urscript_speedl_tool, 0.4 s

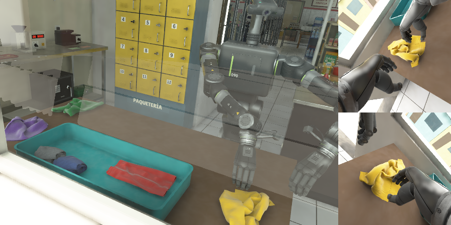R 340 599 839, 0 100 -3, -23 -3 -97, 40, tips 15 20 125, 21 74 125, 4 75 126, -13 75 122, -28 77 109. L 507 556 776, 0 100 0, 89 0 46, 47, tips 15 -16 125, 21 -77 126, 4 -78 125, -12 -79 122, -28 -80 109. Base. Camera 1463, 3 38 92, 100 -9 0

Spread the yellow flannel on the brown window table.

speedl(in_tool([-0.019, -0.006, 0.001, 0.00, 0.00, 0.00]), a=5) # right
rq_move(150) # right
set_thumb([0.000, 0.000, 0.000]) # right
set_index([0.000, 0.000, 0.000]) # right
set_middle([0.000, 0.000, 0.000]) # right
set_ring([0.000, 0.000, 0.000]) # right
set_little([0.000, 0.000, 0.000]) # right
speedl(in_tool([0.014, -0.009, 0.001, 0.00, 0.00, 0.00]), a=5) # left
rq_move(131) # left
set_thumb([0.000, 0.000, 0.000]) # left
set_index([0.000, 0.000, 0.000]) # left
set_middle([0.000, 0.000, 0.000]) # left
set_ring([0.000, 0.000, 0.000]) # left
set_little([0.000, 0.000, 0.000]) # left
set_base([0.000, 0.012, -0.001])
